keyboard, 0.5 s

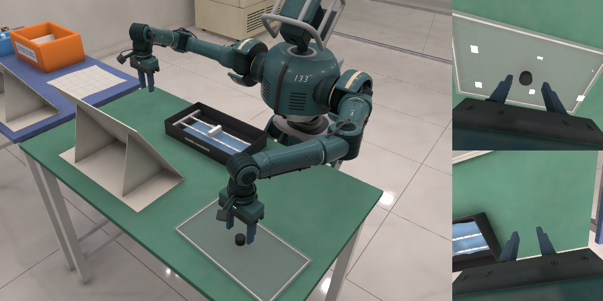R -294 668 1282, 0 100 0, -77 0 64, 36. L 42 750 645, 0 100 -1, -71 1 70, 60. Base. Camera 1649, 1 60 80, 100 -1 0

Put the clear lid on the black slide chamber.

L> a1 f22 s1
